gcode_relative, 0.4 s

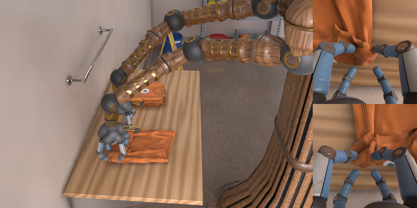R 755 -119 53, 6 2 -100, 72 69 5, 54, tips 0 -38 177, 36 0 176, 0 36 176, -36 0 176. L 759 77 52, 5 -2 -100, -69 72 -5, 70, tips 0 45 179, 45 0 179, 0 -45 179, -45 0 179. Base. Camera 471 1145 1080, 6 -82 -57, -100 -6 -3

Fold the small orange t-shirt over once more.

T1 G91 G1 X-1.0 Y-5.1 Z26.5 A0.0 B0.0 C0.0 S68.5
T1 M100 (thumb) 0.0 -6.3 1.4
T1 M100 (index) 8.1 0.0 2.7
T1 M100 (middle) 0.0 9.6 3.3
T1 M100 (ring) -9.1 0.0 2.6
T2 G91 G1 X-0.7 Y4.7 Z27.2 A0.0 B0.0 C0.0 S70.5
